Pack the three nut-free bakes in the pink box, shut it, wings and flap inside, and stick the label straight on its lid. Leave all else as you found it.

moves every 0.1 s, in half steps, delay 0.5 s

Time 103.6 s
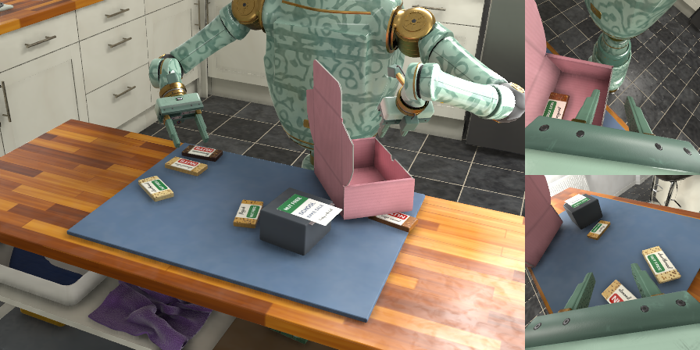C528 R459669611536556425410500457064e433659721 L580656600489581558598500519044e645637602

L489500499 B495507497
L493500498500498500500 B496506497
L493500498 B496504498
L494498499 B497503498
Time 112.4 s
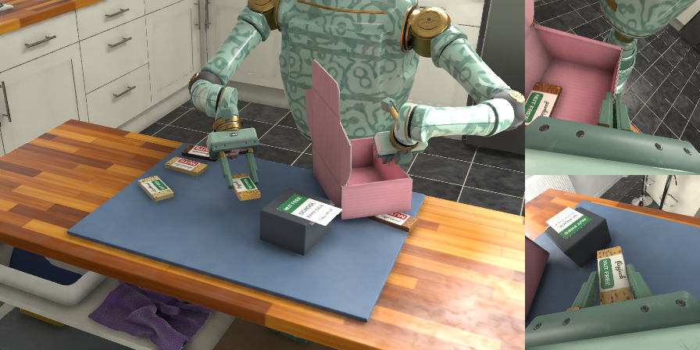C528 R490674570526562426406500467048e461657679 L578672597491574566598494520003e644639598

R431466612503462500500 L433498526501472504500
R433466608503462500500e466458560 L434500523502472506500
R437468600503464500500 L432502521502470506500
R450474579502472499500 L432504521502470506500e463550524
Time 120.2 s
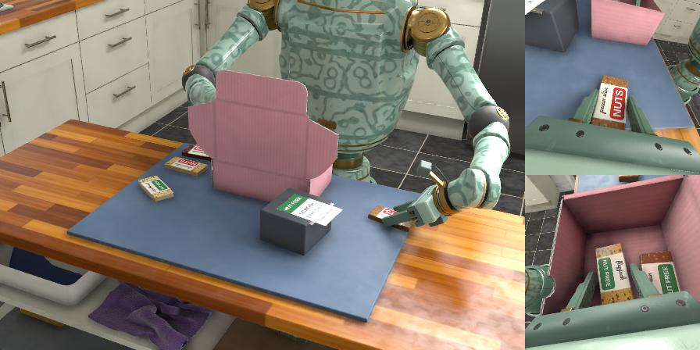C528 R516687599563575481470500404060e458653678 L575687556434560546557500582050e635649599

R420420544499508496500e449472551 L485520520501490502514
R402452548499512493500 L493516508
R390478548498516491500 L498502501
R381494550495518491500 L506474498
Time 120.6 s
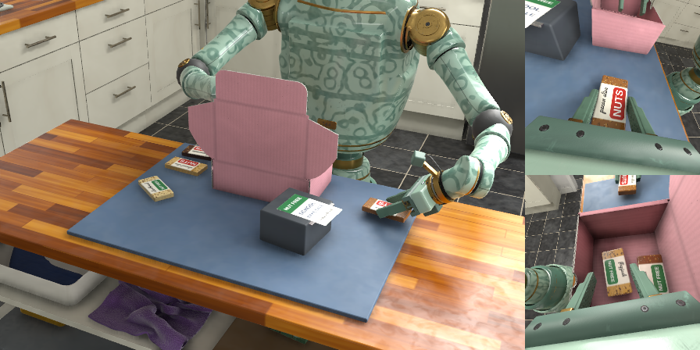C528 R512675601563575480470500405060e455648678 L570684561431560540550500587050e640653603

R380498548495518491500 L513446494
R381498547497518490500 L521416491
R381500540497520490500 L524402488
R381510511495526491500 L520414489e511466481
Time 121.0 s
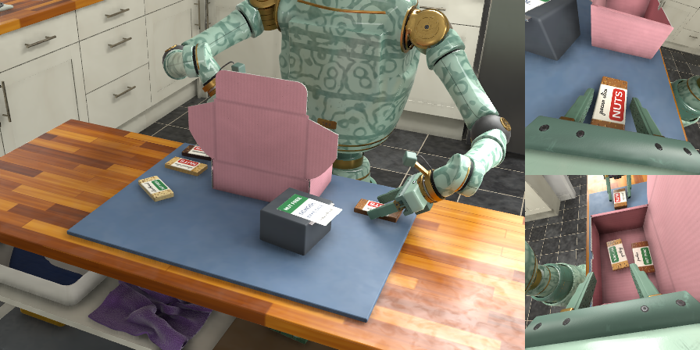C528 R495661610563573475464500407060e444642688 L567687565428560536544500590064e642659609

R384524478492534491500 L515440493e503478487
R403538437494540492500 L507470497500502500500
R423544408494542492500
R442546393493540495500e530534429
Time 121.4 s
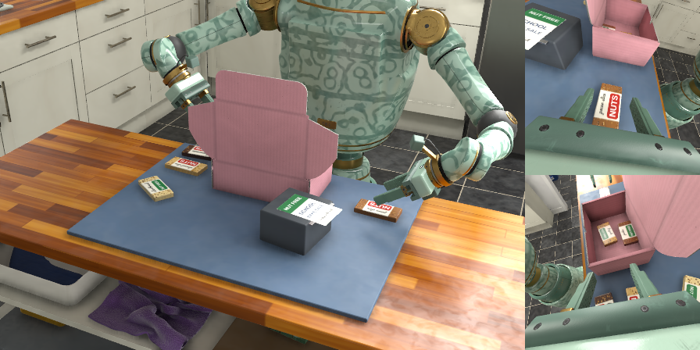C528 R470660620564568464451500413060e436641708 L570674563428560536544500590064e644655607

R452544395495536497504 L502500499
R463534416496530498500
R476522442496522498500
R489510470497512500500 L500498503
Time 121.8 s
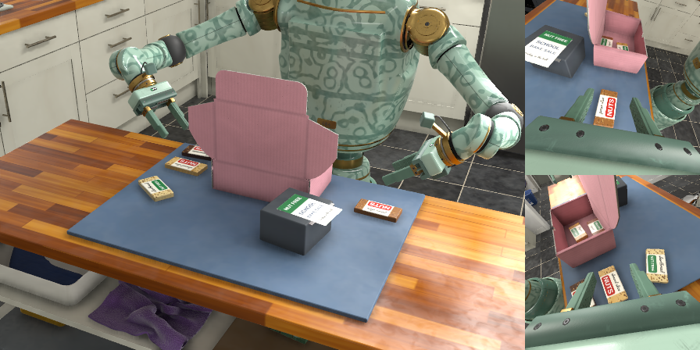C528 R447666614557562446431500428060e435642713 L573663562429560536545500589064e646649604

R498504488
hold
hold
hold
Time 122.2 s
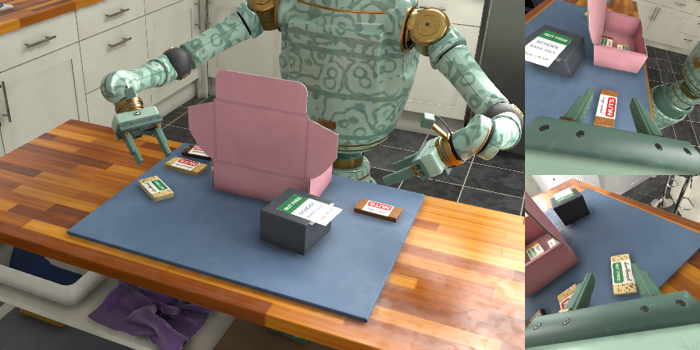C528 R437674595545558432416500445064e441647699 L573663562429560536545500589064e646649604

hold
R507514492
R510532484
R512548480
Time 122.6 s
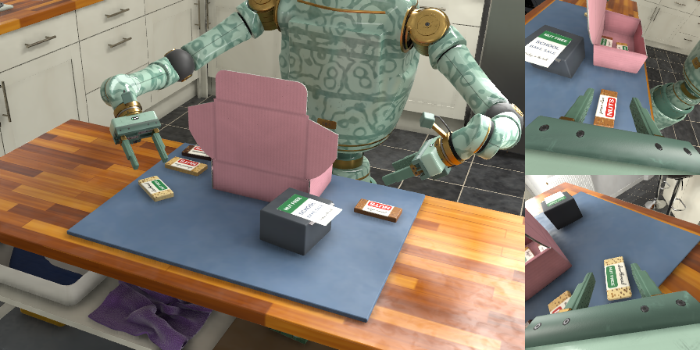C528 R436675593543557430415500448064e443647697 L573663562429560536545500589064e646649604

R512552480
R510544484
R507532489
R502516496
hold
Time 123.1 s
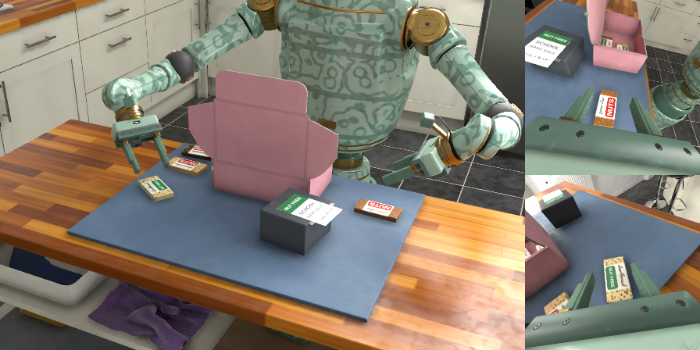C528 R437678591543557430415500448064e444649695 L573663562429560536545500589064e646649604

hold
R501498502500500500497
hold
R500500500500500500497
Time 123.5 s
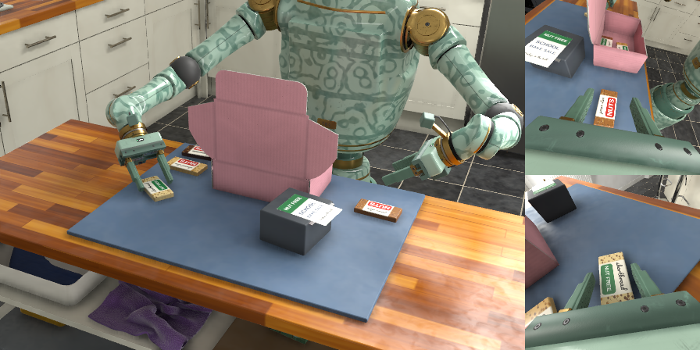C528 R439688587543557430415500448064e448651690 L573663562429560536545500589064e646649604

hold
R501498502500500500497
hold
R500498503500500500497
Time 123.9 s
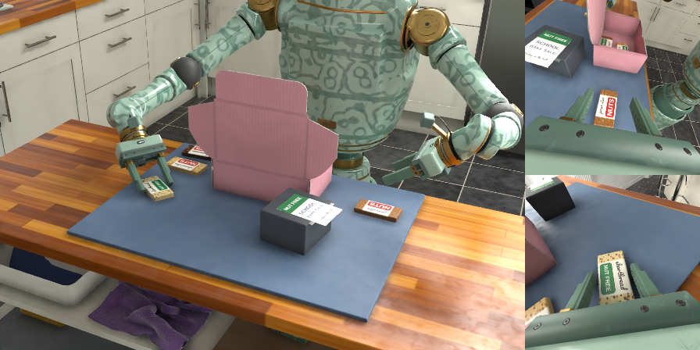C528 R439688587543557430415500448061e448651690 L573663562429560536545500589064e646649604

hold
R500498500500500500497
hold
R500498500500500500497
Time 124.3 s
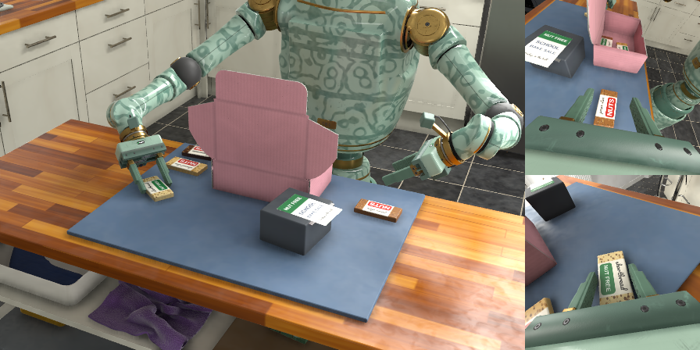C528 R439689587543557430415500448055e448651690 L573663562429560536545500589064e646649604

hold
hold
hold
R496476511
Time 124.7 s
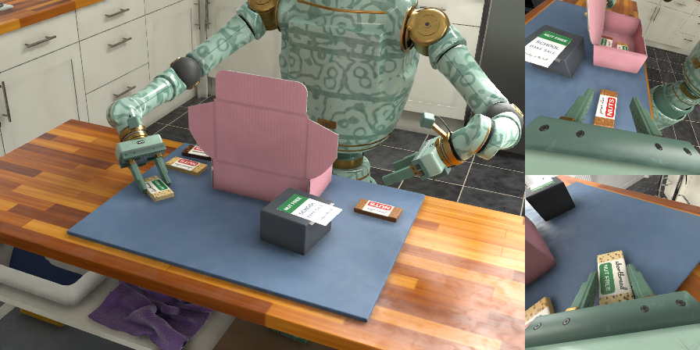C528 R439688587543557430415500448050e448651690 L573663562429560536545500589064e646649604

R492450522
R491428546501494502500
R500422570501486502500
R513428595503476503500
R525440611503468503500
R536446618505464503500e470476578
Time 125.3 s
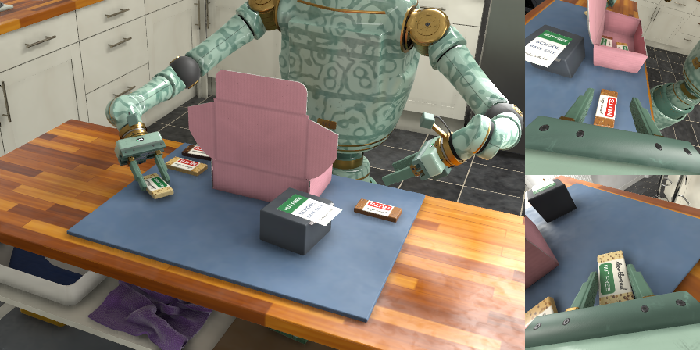C528 R438685588543557430414500448050e447651691 L573663562429560536545500589064e646649604

R548450613505462503500
R571458584505462503500
R599468549505464503500
R615482505505472503500
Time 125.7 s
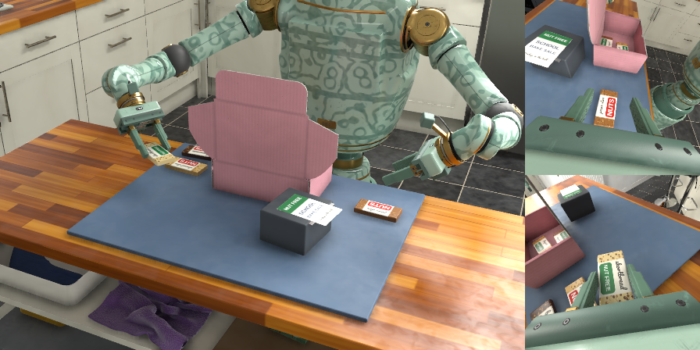C528 R439670604549559436421499439050e439646704 L573663562429560536545500589064e646649604

R620494473504478505500
R620500455503480503500
R619500450503482503500
R618500451503484503500
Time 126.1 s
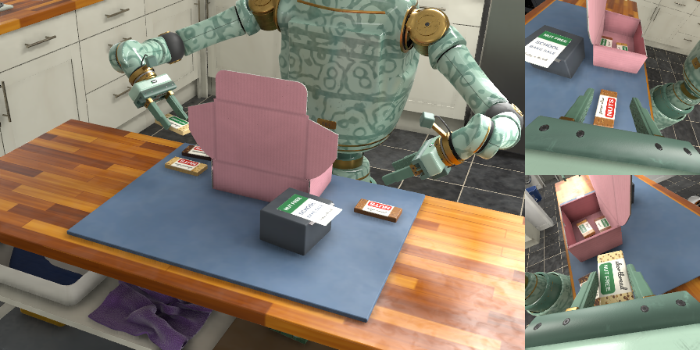C528 R451661624561563452439499421050e434641718 L573663562429560536545500589064e646649604

R617500454501484504500
R613500455501486504500e545512415
R604500457500488503500
R580502466501490502500
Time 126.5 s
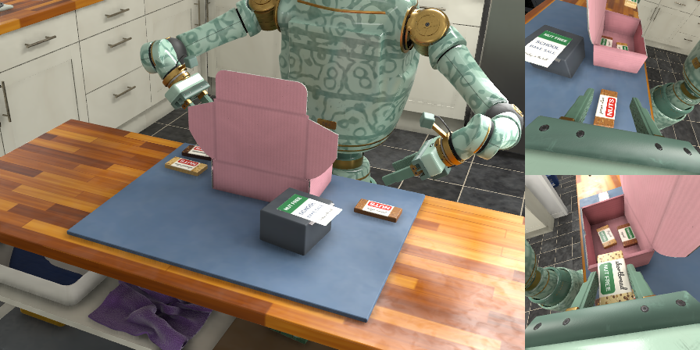C528 R476660617566566464453500412050e436643708 L573663562429560536545500589064e646649604

R554500477500492503500
R525500490
R509498498
hold
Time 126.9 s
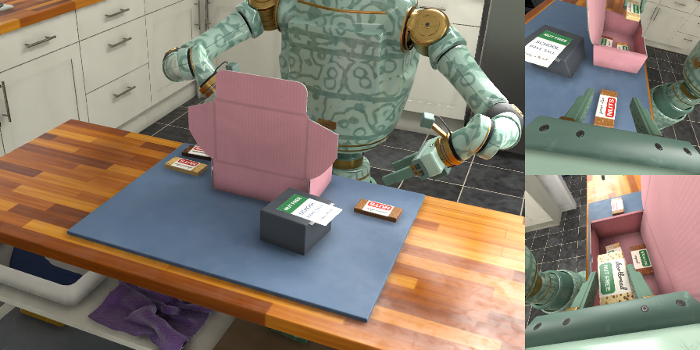C528 R500660607567569473463500407050e444644690 L573663562429560536545500589064e646650604

hold
R505520496
R512542490
R520562486499498498500
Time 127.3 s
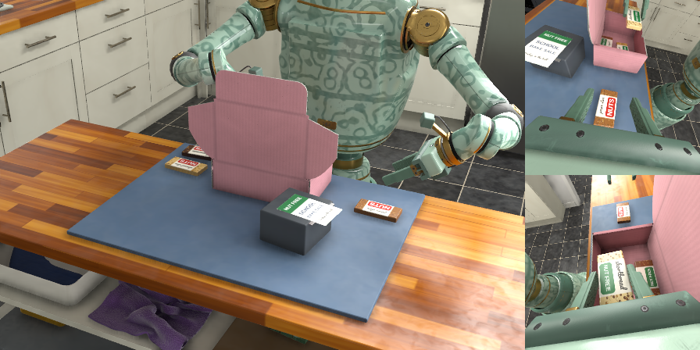C528 R510661603567570476467500406050e450644681 L573663562429560536545500589064e646650603

R522572485
R518568488500498500500
R514556492
R509544495
R506536498500500500512
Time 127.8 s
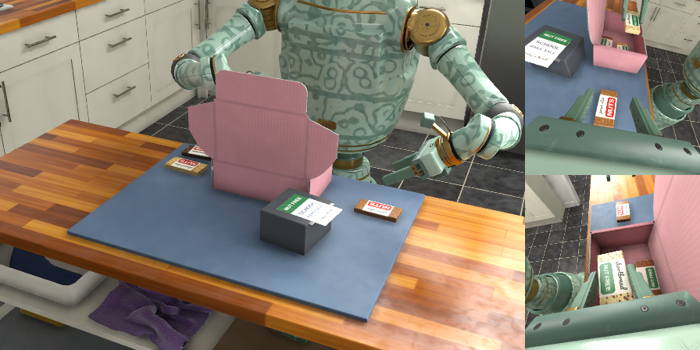C528 R511665602568570476467500406050e451646680 L573663562429560536545500589064e646650604

R503520500
R501508502
hold
hold
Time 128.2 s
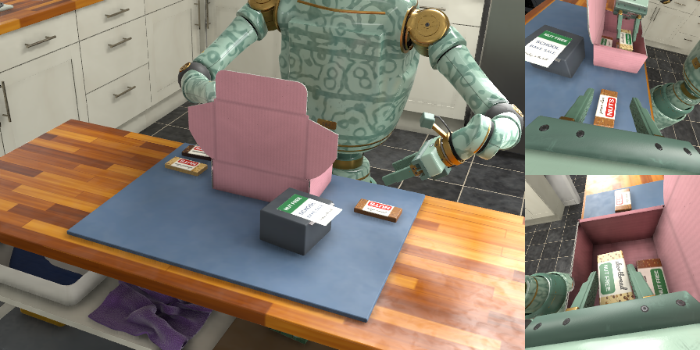C528 R515679599568569477469500405050e456652679 L573663562429560536545500589064e646650604

hold
R495476504 L513482500494496505494
R489450509 L527460499488490510482
R478426520e475474507 L546436496478486515500
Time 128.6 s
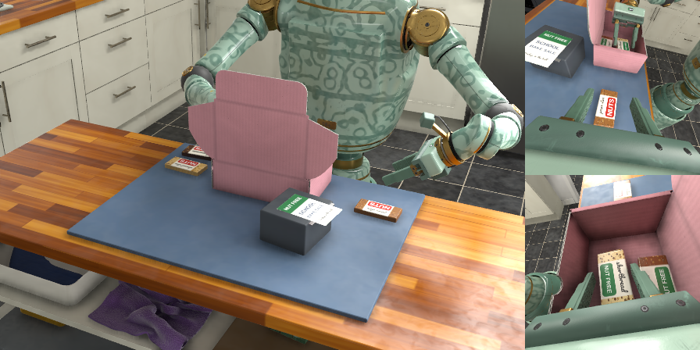C528 R516684599568569477469500405062e457654680 L573663562429560536545500589064e646650604

R465414530e467470516 L555422495474482519489
R446412541 L559416494474482521500
R431418548502500499493 L555420495475482520495
R417434554502498499500 L543438496481486515500e524506527
R410446557502496499494 L530458499488490510500e511508517
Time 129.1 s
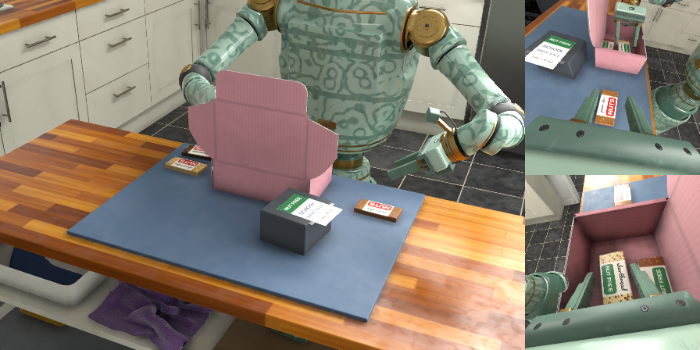C528 R515679599568569477469500405062e456652680 L575660561426559531542505591046e649649606

R404454557 L514480499492496506500
R401454556500498497495 L503492500
R401456556502498496500
R401454556502498496494
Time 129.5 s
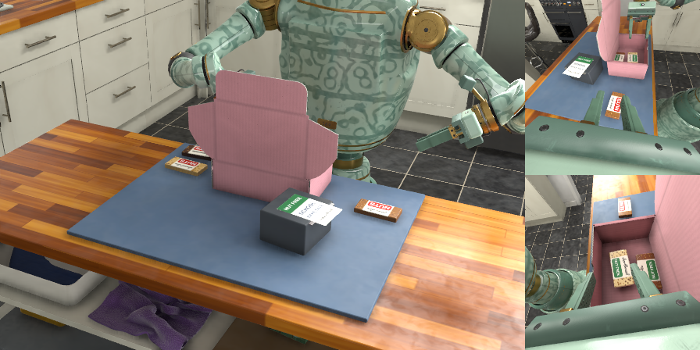C528 R504662607568569477468500405054e447645686 L587643560415552510528528592030e660649613

R403454558502496499500
R404456557502496499493
R407458554
R415462548500498497500
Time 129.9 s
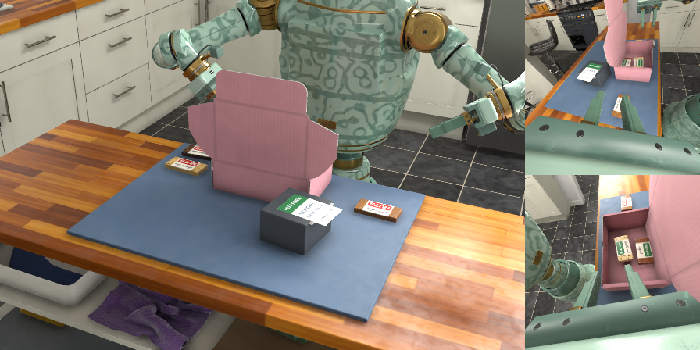C528 R485651619569569478470500405043e437637698 L591637560412548503522535591030e661650616

R433470538
R454480526
R478490515
R494496505
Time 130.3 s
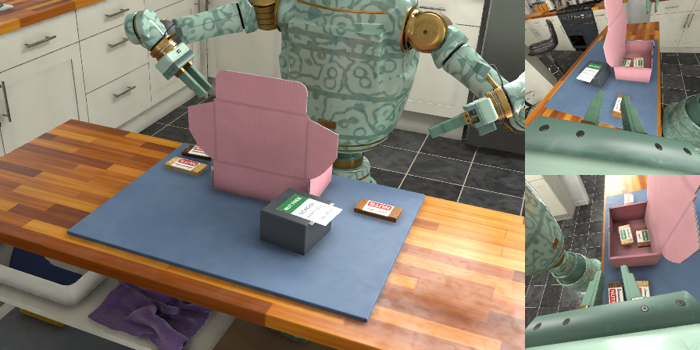C528 R465642631571568480471501404030e432628710 L591637560412548503523535591030e661650616

hold
hold
hold
B497493504
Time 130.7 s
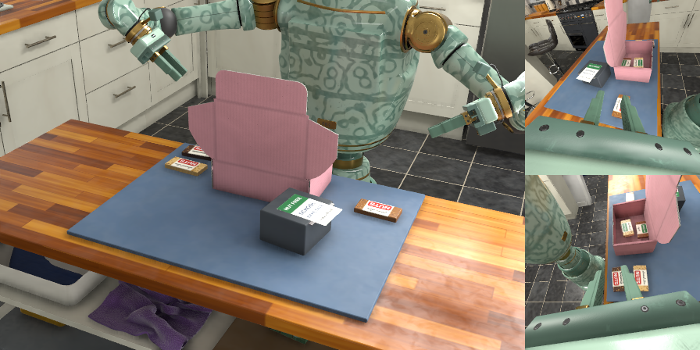C528 R450635639572567480472501404030e430622715 L591637560412548503523535591030e661650616

B493482512
B489471520
B487465523
B486464523
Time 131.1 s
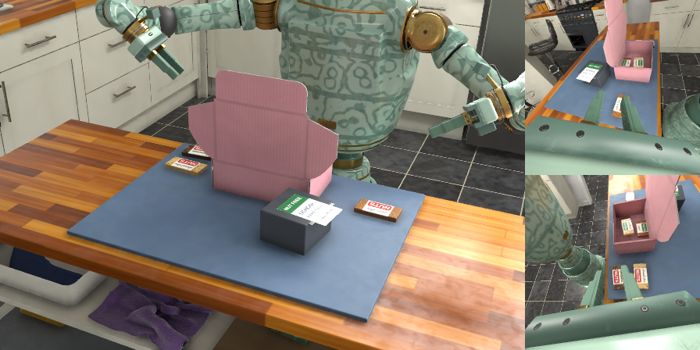C528 R450635639572567480472502404030e430621716 L591637560412548503523535591030e661650616

B487469521
B491478515
hold
hold
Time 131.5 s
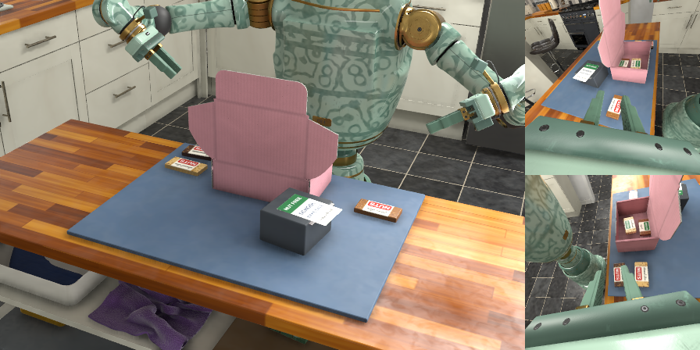C528 R447635642572567483476502403030e425621717 L591637568412548500519535592030e660650624

hold
hold
hold
hold
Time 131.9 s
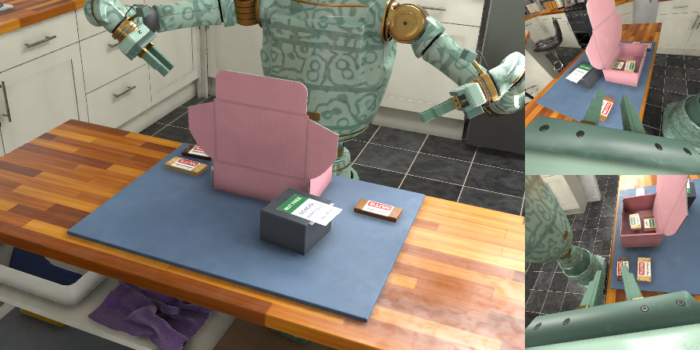C528 R442635646573567487481501402030e416621719 L590637579412548495514535593030e656650640

hold
hold
hold
hold
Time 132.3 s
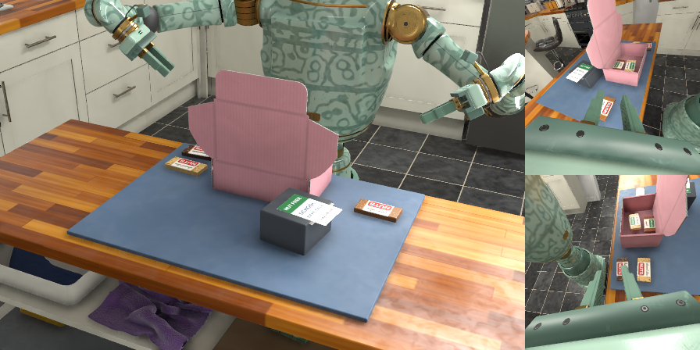C528 R443635645573567487481502402030e416621719 L591637579412548495514535593030e656650641

R500504500 L500504500
R500514500e497512500 L500514500e518494506
R500528500e494526499 L500528500e529496507
R500542500502500499500e492538499 L500542500e529508507
R499552498e491546502 L500552497e522520508
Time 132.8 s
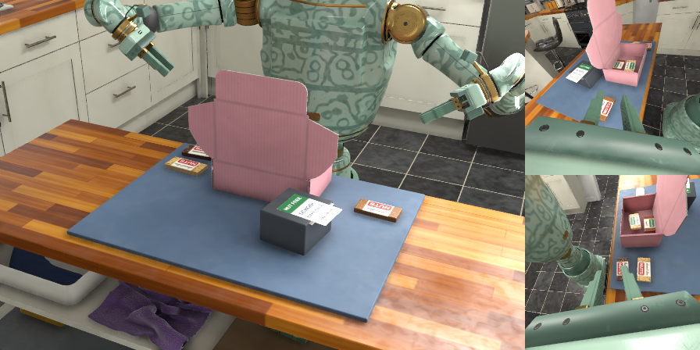C528 R443635645573567487481502402030e416621719 L590637579412548495514535593030e656650641

R499554498e491548502 L500554500502500499500e517526505
R500550500e491548502 L501550502e513530503
R498546501e490548500 L500544500e508534501
R501544502e492548499 L500544500e506538501
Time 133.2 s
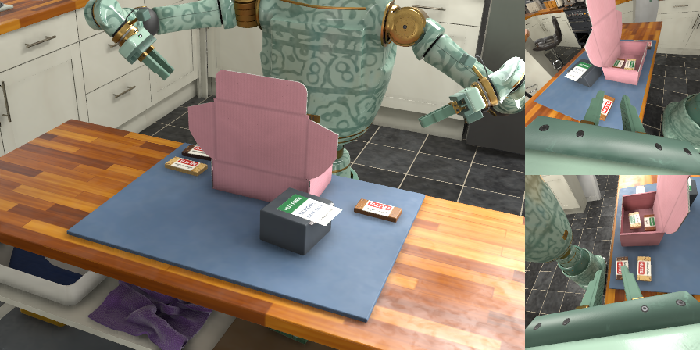C528 R443638645573567487481502402030e415624719 L590641579412548496514535593030e659649642

R501540502e492546499 L501540502e504538502
R501538502e492544499 L501536502e503538500
R500540503e492544499 L501538502e503540500
R500542500e492544499 L501540502e501544502
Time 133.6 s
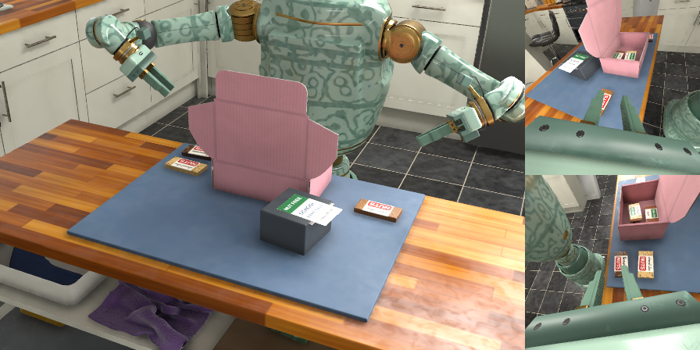C528 R442650644573567487481502402030e413634719 L590652578413549496515534593030e662654643

R500540500e492544499 L501540502e501544502
R501536502e490544500 L501538502e501544502
R501530504e490544500 L501532502498500501500e500544500
R501518504e492536499 L500518503e502536499
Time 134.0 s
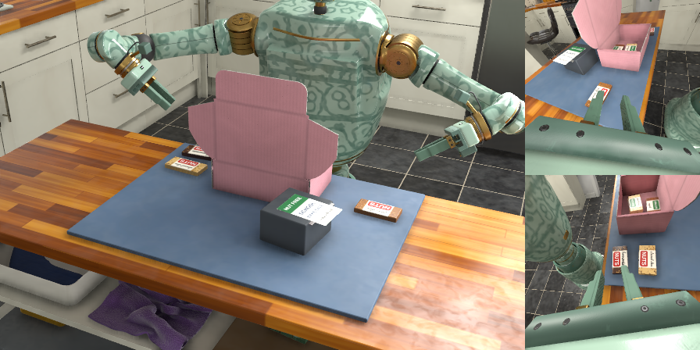C528 R442659644573567487481502402030e412644719 L590661578413549496515534593030e663662643

R501504504498500501500e496518501 L501504504e500516500
R503498503 Le501502502
hold
hold
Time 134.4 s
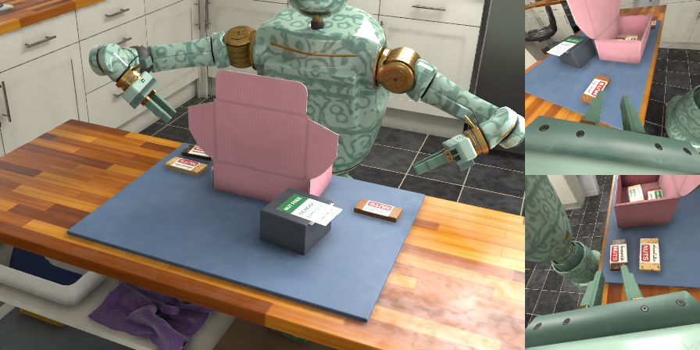C528 R443667644573567487481502402030e410653719 L590670578413549496515534593030e664671643

hold
R500478497491502495500 L499478506501498502500
R499452493480506488500 L497452513503498500500
R498426488468508482500 L491422518504496499500
